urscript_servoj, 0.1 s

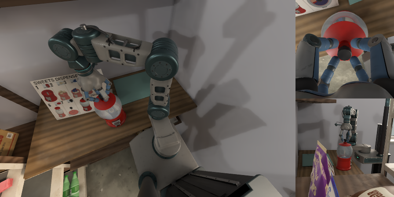R joints 8 -66 -5 96 -6 88 -142, 376 238 287, 0 0 -100, -90 -44 0, 43, tips 0 -31 157, 31 0 158, 0 31 158, -31 0 158. Torso joints 586. Base. Camera 5 135 706, 51 -22 -83, -39 -92 0
servoj([0.1356, -1.1492, -0.0807, 1.6824, -0.1068, 1.5416, -2.4712])
rq_move(187)
set_thumb([0.000, -0.031, 0.157])
set_index([0.031, 0.000, 0.158])
set_middle([0.000, 0.031, 0.158])
set_ring([-0.031, 0.000, 0.158])
set_torso([0.586])
set_base([0.000, 0.000, 0.0000])

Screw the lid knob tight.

servoj([0.1337, -1.1366, -0.0805, 1.6824, -0.1460, 1.5409, -2.4401])
rq_move(190)
set_thumb([0.000, -0.029, 0.157])
set_index([0.028, 0.000, 0.158])
set_middle([0.000, 0.029, 0.158])
set_ring([-0.028, 0.000, 0.158])
set_base([0.000, 0.000, -0.0001])
